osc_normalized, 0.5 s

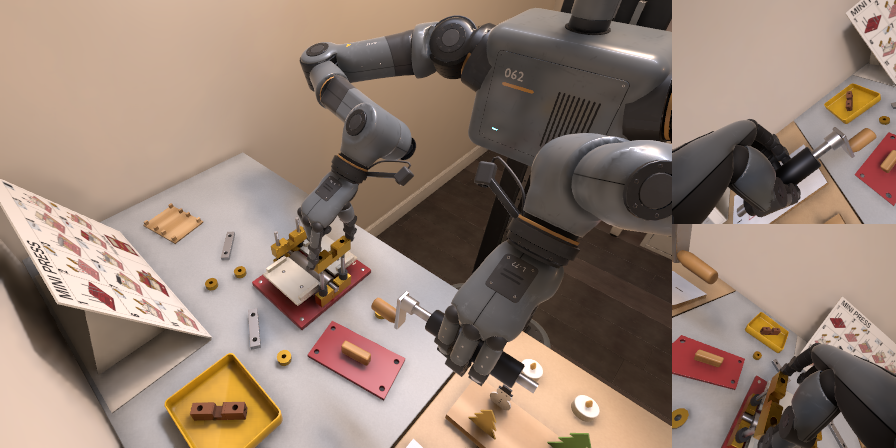R 515 -165 143, 2 -1 -100, 99 -12 2, 56, tips 16 -3 124, 28 94 127, 6 45 63, -14 43 57. L 576 135 245, 0 -1 -100, -100 0 0, 24, tips 18 -25 124, 25 -65 125, 6 -65 124, -14 -65 121. Base. Camera 848 213 666, -50 -53 -68, -71 71 -3

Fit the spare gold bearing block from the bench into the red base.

[-0.004, 0.004, -0.022, 0.000, 0.000, 0.000, 0.16, -0.001, 0.008, 0.005, 0.000, 0.000, 0.000, 0.000, 0.000, 0.000, 0.000, 0.000, 0.000, 0.000, 0.000, 0.000, 0.000, 0.000, 0.000, 0.82, -0.007, 0.001, 0.000, 0.000, 0.000, 0.000, 0.000, 0.000, 0.000, -0.006, 0.001, -0.005, 0.000, 0.000, 0.000]
